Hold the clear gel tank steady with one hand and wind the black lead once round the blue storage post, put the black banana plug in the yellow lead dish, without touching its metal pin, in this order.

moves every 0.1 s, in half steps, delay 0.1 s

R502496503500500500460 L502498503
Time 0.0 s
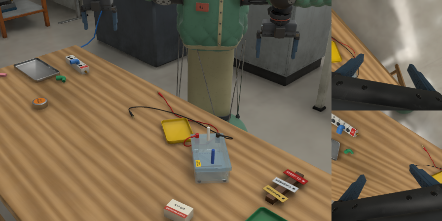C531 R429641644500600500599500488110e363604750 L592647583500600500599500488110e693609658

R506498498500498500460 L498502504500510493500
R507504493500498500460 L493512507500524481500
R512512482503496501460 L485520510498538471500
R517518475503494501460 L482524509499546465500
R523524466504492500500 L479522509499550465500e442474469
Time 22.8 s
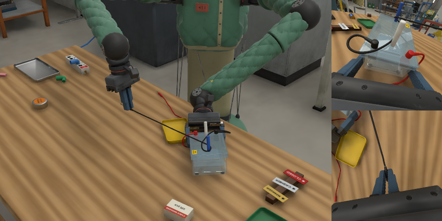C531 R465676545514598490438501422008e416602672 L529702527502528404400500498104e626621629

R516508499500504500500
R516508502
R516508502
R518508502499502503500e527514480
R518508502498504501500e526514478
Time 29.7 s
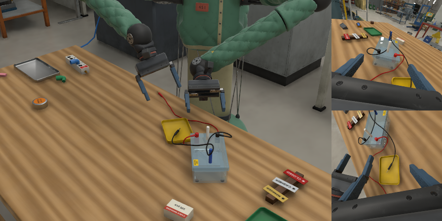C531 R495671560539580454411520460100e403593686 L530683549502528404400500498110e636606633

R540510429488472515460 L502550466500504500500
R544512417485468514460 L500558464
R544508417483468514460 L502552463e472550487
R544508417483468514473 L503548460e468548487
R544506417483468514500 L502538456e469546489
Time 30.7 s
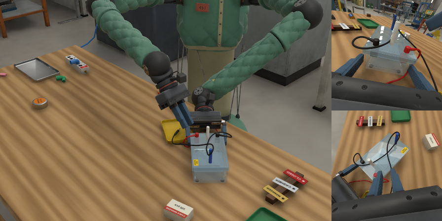C531 R515680518546577456445485418020e434621657 L530702528500528404400500500110e628621629

R528522470486482504500
R514512489
hold
L500496504
hold
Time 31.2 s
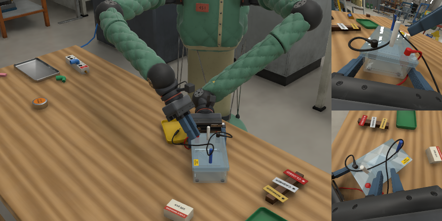C531 R519684514549575455452480415020e438626654 L529702527500527404400500500104e628622629

hold
L501496502
R501496502
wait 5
L500496500
hold
hold
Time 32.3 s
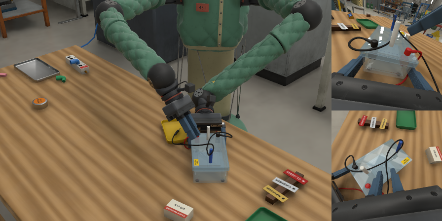C531 R519684514548575455452480415020e439626654 L529702527500528404400500500104e627622629

hold
R504504500
R509510496
R515518493
R516516492
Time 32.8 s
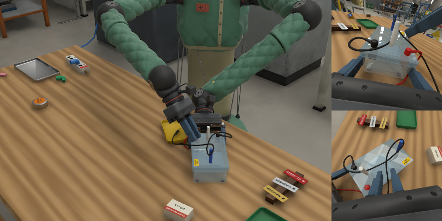C531 R520686513549575455452480415020e441628653 L529702527500527404400500500104e627622629

R515516493
R511512495500500500480
R506506498
hold
R501496502
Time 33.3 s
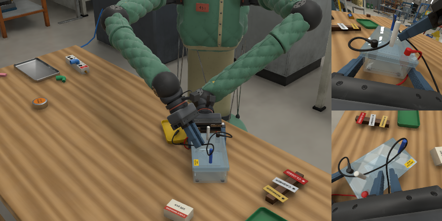C531 R522690511549575455452480414003e444631652 L529702527500527404400500500104e627622629

R502496503500500504500
R499496503511506521500
R497496502521510539500
R498492504525514546500
R495494503523514542500 L503496501
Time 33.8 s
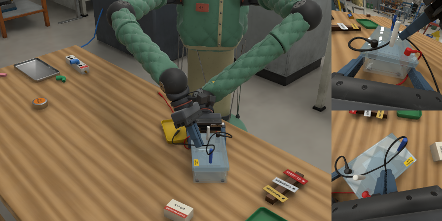C531 R522690511529588463452480415003e456622648 L529702527500527404400500500104e627622629

R486494500513508527500
R476496496506504513500
R466496491 L498496501
R467500490501500502500
R464500488 L499496503
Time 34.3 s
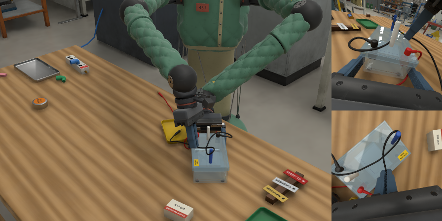C531 R516690509516593468451480415003e465621646 L529702527500528404400500500104e627622629

R464502488
R467504490497500495500
R477510494496500486500 L501496502
R485512495491500472500
R496516498487500461500e471564502
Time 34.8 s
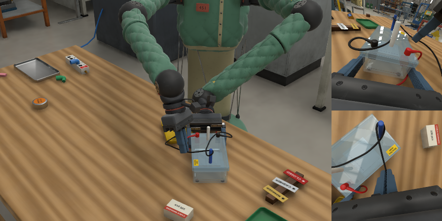C531 R510693505525590466449482416003e460627647 L529702527500528404400500500104e628622629

R498516501485500455500
R504514502483500452500
R504514502483500452500
R504512502483502456500
R501506502489502472500
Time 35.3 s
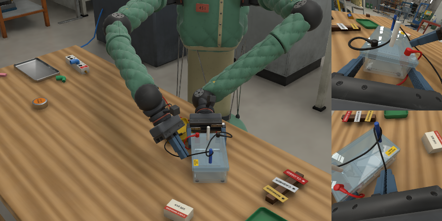C531 R511697505557568454444492418003e443642652 L529702527500528404400500500104e628622629

R499502503
hold
L503496501
R500500504500500500500
R499506503497496495500 L501496502500500500500
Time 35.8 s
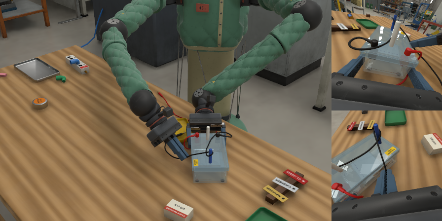C531 R510697504560564452443493418003e441645653 L529702527500528404400500500104e628622629

R499512503492490488500
R502518503492486484500
R499520503491484482500
R500520504492484484500
R499522506491488487500
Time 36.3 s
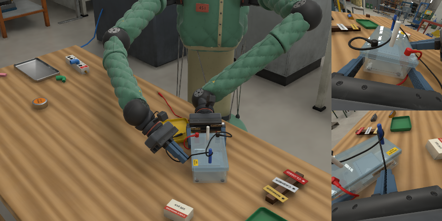C531 R511700504574551455452493413004e444657653 L529702527500528404400501500104e627622629

R500512507497496495500
R498500508502506503500
R499492510505512508500
R502490511505512508500
R501490509
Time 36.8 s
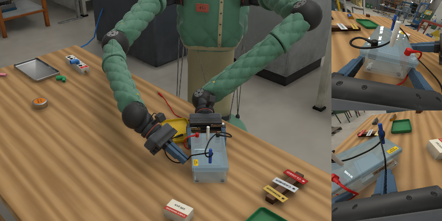C531 R511700505572550452448493415004e440657655 L529702527500528404400500500104e628622629

hold
hold
hold
R502496503498502501519
hold
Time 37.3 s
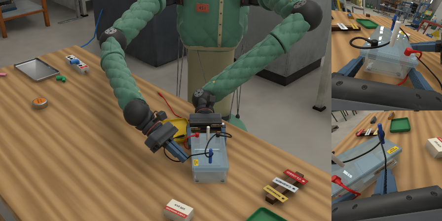C531 R511699505571551452447493415004e439656655 L529702527500528404400500500104e628622629

R502494503500500500500
hold
hold
R497486507
R489472512 L501496502500500500510
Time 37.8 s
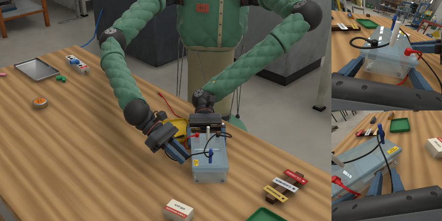C531 R511699505571551452447493415023e439656655 L529702527500528404400500500104e628622629

R481458515503512505500
R477450520509532511500
R479450526511544514500e467384507
R481462534513546513500e484370505
R485474536515542512500e511366502
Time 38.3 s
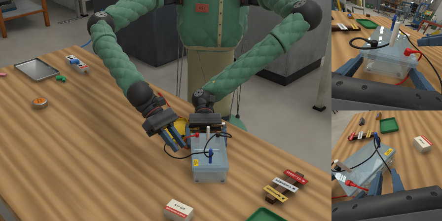C531 R506689510552560439427494432023e427631659 L529702527500528404400500500110e628622629

R486482538517542511500e537366498 L502498506
R486484540517544511500 L502498518
R486486545517544508500 L503494527
R487486549519548507500 L508488545e503496501
R485490555523552506500e596404497 L517480563
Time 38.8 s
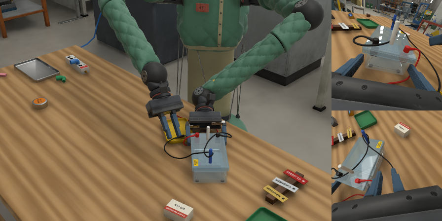C531 R501686520524571434407497463023e441589662 L530701532500528404400500500110e630620630

R490494561526556507500e566450495 L529468574
R495502565527560504500e525500491 L545456569
R497508566527564501500e499534484 L557446563
R502514565527564497500e486556478 L566442557
R507518567527562494500e481572474 L566442555
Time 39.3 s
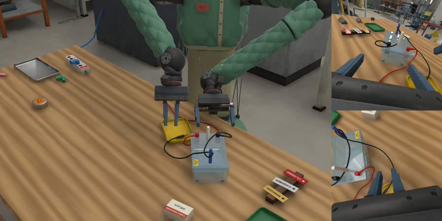C531 R499686536491585448401498514023e446580664 L541691549500528404400500500110e645609634

R510520567525562491500e477584472 L565442553
R515526564526564488500e487590468 L558448548
R522530552523562485500e512572466 L542460535
R533534540522558486500e537560464 L527474523
R535530520517548486500e545552466 L512488511
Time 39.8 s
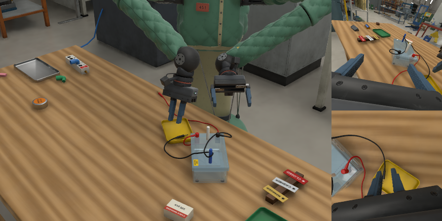C531 R504693549480594474422500563023e444593659 L554680559500528404400500500110e660601641

R530522509512536490500
R514508503506518494500
hold
R496498505
hold
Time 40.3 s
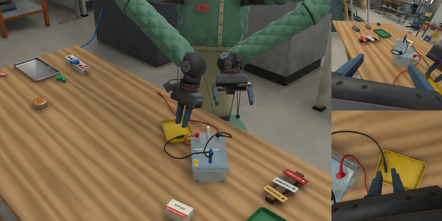C531 R508696550481597483433500574023e448596657 L555679559500528404400500500110e661601642

hold
R498498501
R496498500 L496498500
R494498502
L497498502
hold
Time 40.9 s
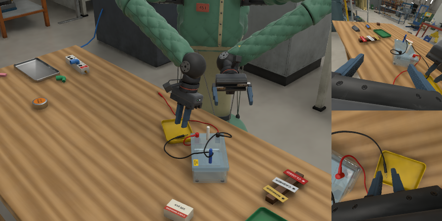C531 R507696550481597483433500574023e448596657 L554680559500528404400500500110e660601642

hold
R500508500500508500494
R500520496500516500500
R500532493500522500500
R498534489500524500500
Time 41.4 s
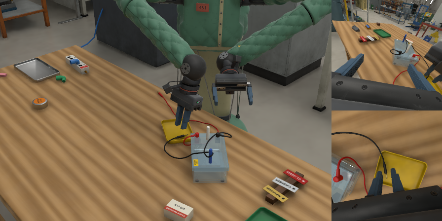C531 R507699549480597484439500579017e450599655 L554680559500528404400500500110e660601641

R498530494500516500500
R496522498e509550485
R494514499e499554487
R493512500e496550491
Re505540490
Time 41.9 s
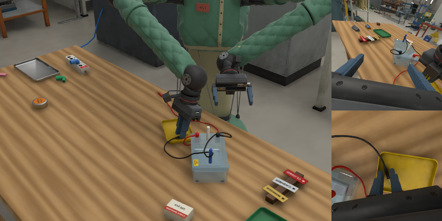C531 R507706547478597487446500584017e450606653 L554680559500528404400500500110e660601641

R498500501
hold
R499498503500500500484
hold
hold
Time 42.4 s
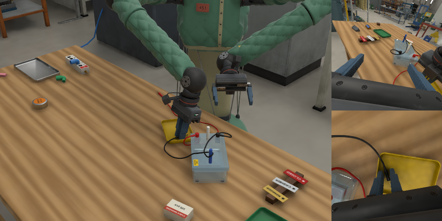C531 R507707547478597487446500584011e450607653 L554680559500528404400500500110e660601642

hold
R499494503
R498482504
R497470507
R493464512
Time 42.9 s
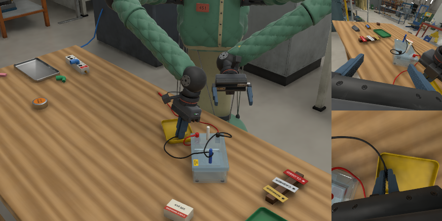C531 R506705548478597487446500584008e449606653 L554680559500528404400500500110e660601642

R490466514
R492478510
hold
R499498503
hold
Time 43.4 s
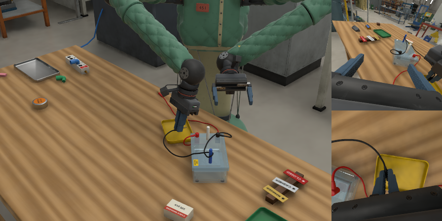C531 R505701549478597487446500584008e447603655 L554680559500528404400500500110e660601641

L499496503
hold
R499494503
R500494504
hold
hold
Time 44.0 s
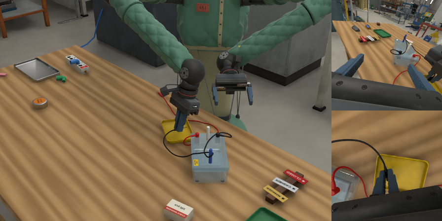C531 R505700550478597487446500584008e447603655 L554680559500528404400500500110e660601642

hold
R496496505497486502500
R495498508495472503500
R495498510495466503500
R495498510496466505500
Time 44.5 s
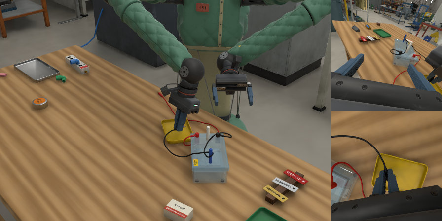C531 R505701551479596481434500575008e444602656 L554680559500528404400500500110e660601642

R495500510496464505500
R495502510495464503500
R495508510495472503500
R495512510497480502500e496514498
R498518508498488501500
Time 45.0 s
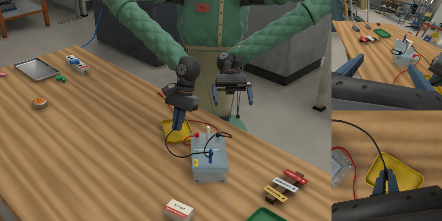C531 R504703553482594472416500555008e439601659 L554680559500528404400500500110e660601642

R498520504500496500524
R498516504500500500500
hold
hold
hold
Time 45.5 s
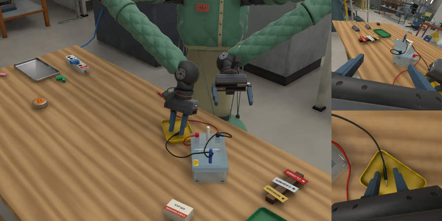C531 R504706553482594472415500553032e438602659 L554680559500528404400500500110e660601641

hold
R499494503
R499484503
R499470503500500500540
R498450504500500500540
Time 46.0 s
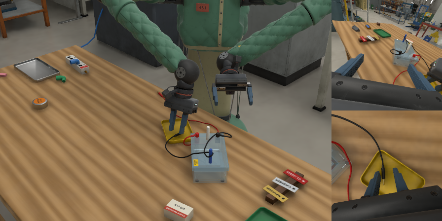C531 R504703553482594471415500553032e438601659 L554680559500528404400500500110e660601642

R492434505500500500540
R487422509500500500540
R483420511500500500540
R482424512500500500540e492476513
R482428512500500500540e493476512
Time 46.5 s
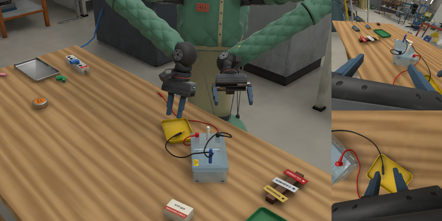C531 R501686555482594471415500553037e434592664 L554680559500528404400500500110e660601642

R483442511500500500540
R489460509500500500540
R493480504500500500533
hold
hold
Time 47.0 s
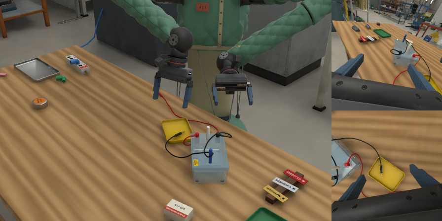C531 R498677556482594471415500553110e431588667 L554680559500528404400500500110e660601641

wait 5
R501498502 L501496502
hold
R501498502
hold
hold
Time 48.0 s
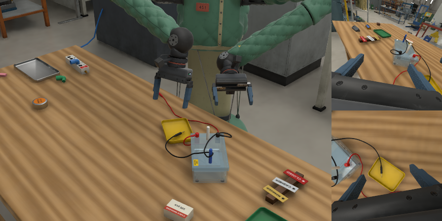C531 R498677556482594471415500553110e431588667 L554680559500528404400500500110e660601641

hold
hold
hold
hold
hold
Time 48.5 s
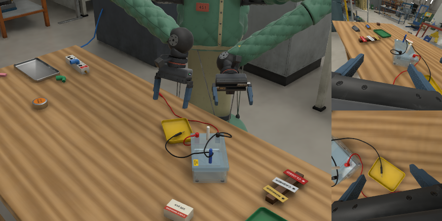C531 R498677556482594471415500553110e431588667 L554680559500528404400500500110e660601641

done
